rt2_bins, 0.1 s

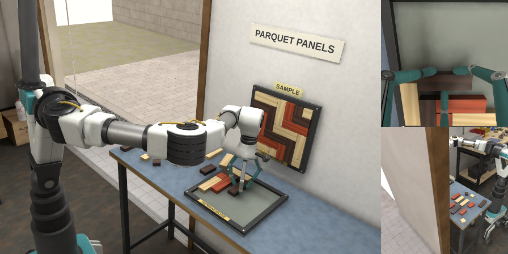R 613 -427 28, 0 0 -100, -94 35 0, 41, tips 0 -24 199, 22 12 199, -27 15 200. Base. Camera -162 -1114 797, 53 71 -46, 81 -58 5

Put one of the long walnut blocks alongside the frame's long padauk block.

0 128 127 127 128 128 128 217 128 127 128 129 128 129 125 129 129 128 128 128
